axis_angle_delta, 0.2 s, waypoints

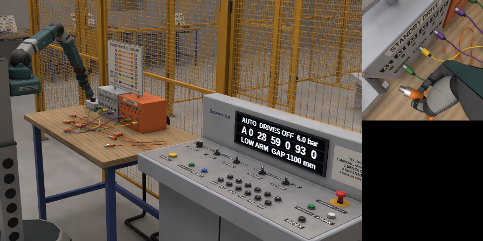R 617 299 996, 23 71 -66, 20 -70 -68, 5, tips 15 31 124, 16 59 125, 7 44 64. Base. Camera -905 -2778 1824, 58 76 -28, 80 -60 2

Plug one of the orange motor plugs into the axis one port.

position: 3.4 -0.2 -1.5; rotation: 0.12 0.38 -0.91 13.5; gripper: 0.0; thumb: 0.4 2.4 -0.9; index: 0.5 -2.5 -1.1; middle: 0.0 0.1 -0.1
base: 0.0 0.0 0.0
